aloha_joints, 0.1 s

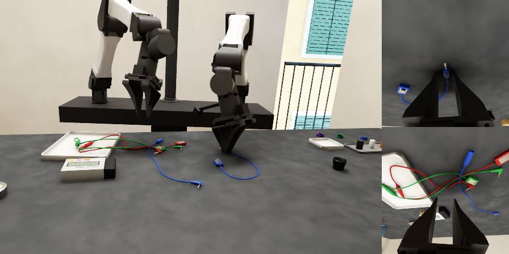R joints 33 35 73 55 111 49, 465 -68 915, 42 -14 -90, 31 95 -1, 27. L joints 18 42 79 48 109 59, 508 174 834, 28 24 -93, -68 73 -1, 26. Camera 1258 19 1109, -96 6 -28, 5 100 5
[0.313, 0.735, 1.378, 0.829, 1.894, 1.033, 0.34, 0.583, 0.611, 1.274, 0.965, 1.929, 0.848, 0.36]

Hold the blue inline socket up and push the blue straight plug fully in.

[0.313, 0.735, 1.379, 0.834, 1.901, 1.029, 0.14, 0.583, 0.611, 1.273, 0.965, 1.929, 0.848, 0.35]
